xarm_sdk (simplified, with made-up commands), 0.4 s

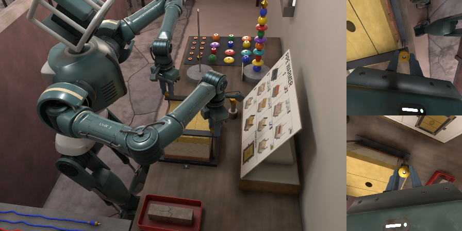R 500 -84 162, 0 0 -100, 54 -84 0, 27. L 293 104 162, 1 -1 -100, -88 47 -1, 27. Base. Camera 572 -861 955, -20 71 -68, 98 19 -9
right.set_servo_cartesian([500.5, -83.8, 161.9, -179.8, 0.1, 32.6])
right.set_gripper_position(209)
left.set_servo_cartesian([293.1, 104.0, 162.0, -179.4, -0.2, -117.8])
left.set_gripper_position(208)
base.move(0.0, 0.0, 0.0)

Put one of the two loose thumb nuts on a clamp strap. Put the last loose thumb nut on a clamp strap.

right.set_servo_cartesian([501.5, -83.9, 159.8, -179.8, 0.1, -16.6])
right.set_gripper_position(143)
left.set_servo_cartesian([293.1, 103.9, 160.0, -179.8, 0.5, -167.2])
left.set_gripper_position(136)
base.move(-0.1, 0.1, 0.0)
